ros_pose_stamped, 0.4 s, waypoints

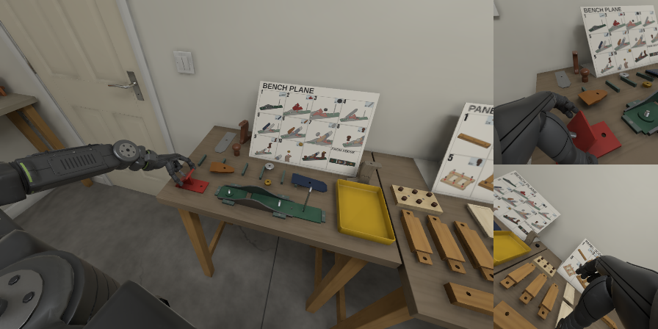R 431 -400 1042, 42 9 -91, 89 19 42, 81, tips 13 -10 103, 18 89 104, 3 90 105, -11 90 102, -24 88 86. L 445 445 901, 10 -57 -82, -98 -18 0, 66, tips 13 0 104, 20 -79 105, 5 -79 105, -8 -34 56, -18 -33 50. Base. Camera 125 39 1376, 66 35 -67, 47 -88 0
right_pose: {position: {x: 0.4308, y: -0.3996, z: 1.0422}, orientation: {x: 0.616, y: 0.758, z: 0.168, w: 0.137}}
right_gripper: {position: 0.0806}
right_thumb: {thumb_x: 0.0126, thumb_y: -0.0104, thumb_z: 0.1033}
right_index: {index_x: 0.0177, index_y: 0.0890, index_z: 0.1043}
right_middle: {middle_x: 0.0033, middle_y: 0.0896, middle_z: 0.1053}
right_ring: {ring_x: -0.0105, ring_y: 0.0899, ring_z: 0.1022}
right_little: {little_x: -0.0236, little_y: 0.0879, little_z: 0.0857}
left_pose: {position: {x: 0.4451, y: 0.4451, z: 0.9008}, orientation: {x: 0.731, y: -0.612, z: 0.232, w: 0.193}}
left_gripper: {position: 0.0659}
left_thumb: {thumb_x: 0.0127, thumb_y: -0.0002, thumb_z: 0.1041}
left_index: {index_x: 0.0198, index_y: -0.0785, index_z: 0.1055}
left_middle: {middle_x: 0.0053, middle_y: -0.0788, middle_z: 0.1052}
left_ring: {ring_x: -0.0084, ring_y: -0.0335, ring_z: 0.0560}
left_little: {little_x: -0.0182, little_y: -0.0327, little_z: 0.0504}
base: {forward: 0.0000, left: 0.0000, turn_left: 0.000}

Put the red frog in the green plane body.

right_pose: {position: {x: 0.4307, y: -0.3995, z: 1.0422}, orientation: {x: 0.616, y: 0.758, z: 0.168, w: 0.137}}
right_thumb: {thumb_x: 0.0125, thumb_y: -0.0103, thumb_z: 0.1033}
left_pose: {position: {x: 0.4455, y: 0.4453, z: 0.9002}, orientation: {x: 0.731, y: -0.612, z: 0.232, w: 0.193}}
left_gripper: {position: 0.0536}
left_thumb: {thumb_x: 0.0127, thumb_y: -0.0072, thumb_z: 0.1041}
left_index: {index_x: 0.0198, index_y: -0.0745, index_z: 0.1055}
left_middle: {middle_x: 0.0053, middle_y: -0.0738, middle_z: 0.1052}
left_ring: {ring_x: -0.0084, ring_y: -0.0336, ring_z: 0.0560}
left_little: {little_x: -0.0178, little_y: -0.0327, little_z: 0.0503}
